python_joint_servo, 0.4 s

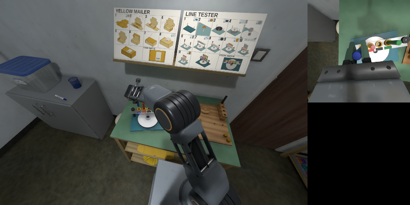R joints -49 38 87 -41 31 66, 512 415 227, 58 14 -80, 24 -97 0, 15. Torso joints 548. Base. Camera 17 184 774, 65 15 -74, 22 -98 0
arm.servo_j([-0.847, 0.657, 1.511, -0.715, 0.540, 1.152])
arm.gripper.move(0.015)
torso.move(0.548)
base.move(0.000, 0.000, 0.000)

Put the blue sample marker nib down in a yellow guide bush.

arm.servo_j([-0.850, 0.682, 1.521, -0.777, 0.520, 1.215])
arm.gripper.move(0.007)
